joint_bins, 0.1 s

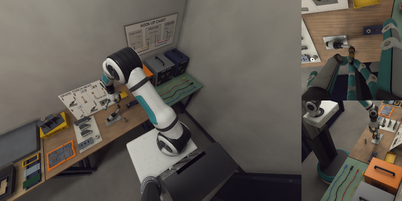R joints -19 42 98 0 40 164, 587 180 241, 0 0 -100, -83 -56 0, 5, tips 0 -9 146, 105 -34 136, 7 8 147, -7 9 146, -105 -34 135. Torso joints 892. Base. Camera 6 154 1006, 49 -27 -83, -48 -88 0

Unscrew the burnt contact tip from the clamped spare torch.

128 129 127 127 129 97 0 128 128 128 127 128 128 128 128 128 128 128 128 129 128 128 128 128 128 128
